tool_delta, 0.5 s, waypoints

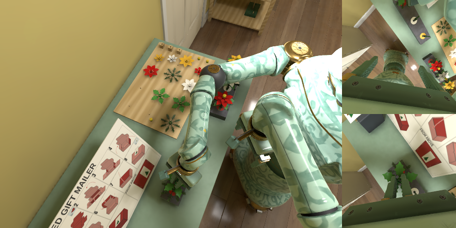R -12 788 130, -27 93 -24, -67 0 74, 14. L 203 625 210, 0 100 0, -24 0 97, 110. Base. Camera 1696, -3 89 45, 100 4 0

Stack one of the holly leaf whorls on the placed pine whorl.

R510500519500502501497 L499500500 B500500500
